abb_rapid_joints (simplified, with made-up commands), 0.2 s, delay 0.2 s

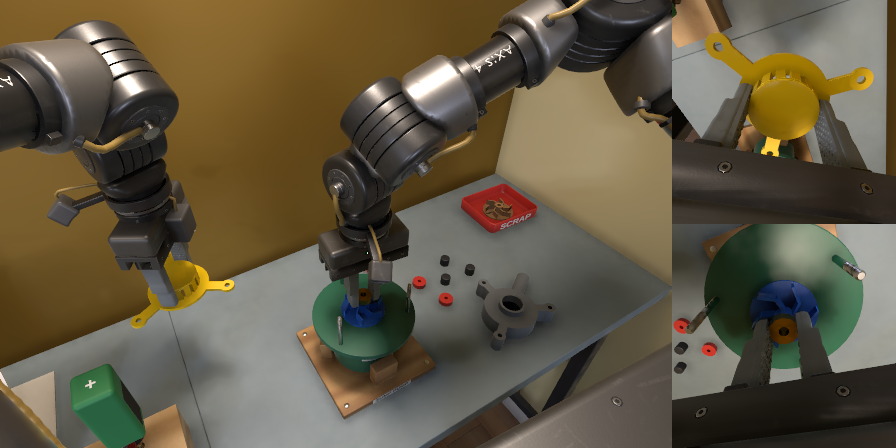R joints 125 -7 -112 100 -58 30 -160, 438 45 949, 0 0 -100, 2 100 0, 22. L joints 137 30 -130 103 -68 35 40, 517 282 1020, 0 0 -100, 90 -44 0, 55. Torso joints 625. Camera 70 231 1432, 71 -29 -65, -41 -91 -4
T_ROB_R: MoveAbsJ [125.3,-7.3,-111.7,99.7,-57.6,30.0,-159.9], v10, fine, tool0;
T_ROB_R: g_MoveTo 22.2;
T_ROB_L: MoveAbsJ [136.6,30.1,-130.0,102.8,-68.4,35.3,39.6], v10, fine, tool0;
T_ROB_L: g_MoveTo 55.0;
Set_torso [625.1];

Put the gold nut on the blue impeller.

T_ROB_R: MoveAbsJ [124.0,-7.0,-110.4,99.0,-59.6,29.7,-148.9], v30, fine, tool0;
T_ROB_R: g_MoveTo 0.0;
T_ROB_L: MoveAbsJ [136.6,30.0,-130.0,102.7,-68.4,35.3,39.5], v10, fine, tool0;
T_ROB_L: g_MoveTo 45.4;
